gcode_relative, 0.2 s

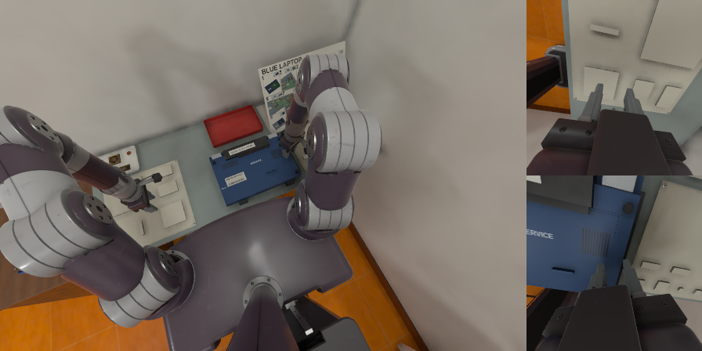R 370 -305 85, 0 2 -100, 37 -93 -1, 32. L 367 272 103, -1 0 -100, 100 0 -1, 40. Base. Camera -3 -24 863, 37 -16 -91, -40 -92 0

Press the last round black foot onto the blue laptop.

T1 G91 G1 X-13.9 Y-45.8 Z0.1 A-0.1 B0.0 C3.5 S32.0
